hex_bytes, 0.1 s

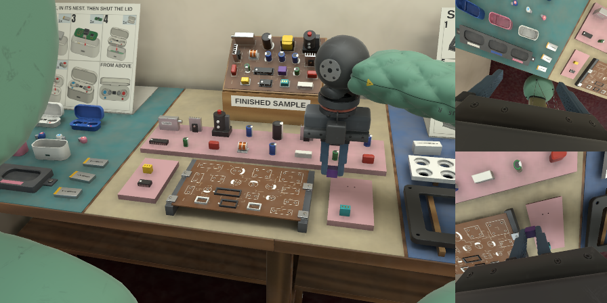R 178 464 698, 1 100 1, 97 0 -24, 19. L -414 264 791, 0 100 0, 99 0 -12, 110. Camera 1350, -2 52 86, 100 4 0

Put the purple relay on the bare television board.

77A6D7802800800800FFF806800804800800800000
